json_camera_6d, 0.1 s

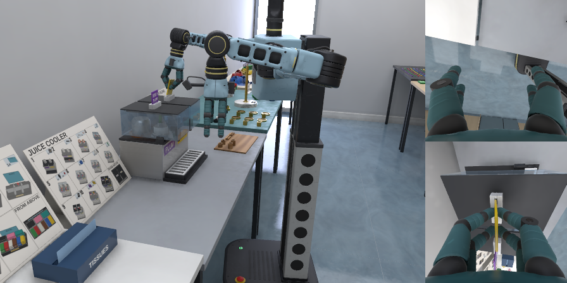R -188 -249 1683, -21 95 23, 94 26 -21, 0, tips 19 -7 130, 19 7 131, -19 7 130, -19 -7 130. L 8 -45 1041, -1 94 33, 8 -33 94, 112, tips 19 66 131, 19 -66 131, -19 -66 131, -19 66 131. Base. Camera 677, 2 -94 -33
{"right": {"position": [-0.188, -0.249, 1.683], "rotation": [0.259, -0.177, 0.950, 0.943, 0.260, -0.208], "gripper": 0.000, "thumb": [0.019, -0.007, 0.130], "index": [0.019, 0.007, 0.131], "middle": [-0.019, 0.007, 0.130], "ring": [-0.019, -0.007, 0.130]}, "left": {"position": [0.008, -0.045, 1.041], "rotation": [-0.997, -0.040, 0.071, 0.080, -0.328, 0.941], "gripper": 0.112, "thumb": [0.019, 0.066, 0.131], "index": [0.019, -0.066, 0.131], "middle": [-0.019, -0.066, 0.131], "ring": [-0.019, 0.066, 0.131]}, "base": [0.000, 0.000, 0.000]}

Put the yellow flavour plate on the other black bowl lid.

{"right": {"position": [-0.186, -0.248, 1.683], "rotation": [0.260, -0.183, 0.948, 0.944, 0.253, -0.210], "gripper": 0.000, "thumb": [0.019, 0.011, 0.120], "index": [0.019, -0.022, 0.112], "middle": [-0.019, -0.020, 0.112], "ring": [-0.019, 0.021, 0.112]}, "left": {"position": [0.009, -0.045, 1.041], "rotation": [-0.997, -0.041, 0.071, 0.080, -0.328, 0.941], "gripper": 0.112, "thumb": [0.019, 0.066, 0.131], "index": [0.019, -0.066, 0.131], "middle": [-0.019, -0.066, 0.131], "ring": [-0.019, 0.066, 0.131]}, "base": [0.000, 0.000, 0.000]}
